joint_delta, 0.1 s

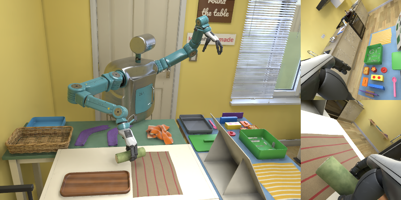R joints 73 93 -75 109 59 -56 55, 450 -527 64, 0 0 -100, 89 -45 0, 40, tips 15 18 124, 21 73 125, 4 73 125. L joints 131 47 -62 80 83 -115 31, 466 322 476, 0 0 -100, -100 0 0, 96, tips 15 12 123, 21 -106 124, 4 -106 125. Torso joints 304. Base. Camera 1085 -1303 780, -52 76 -38, 81 58 5

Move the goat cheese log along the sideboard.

R526426537501459361608485t501517496i500488497m500493498 B500500500
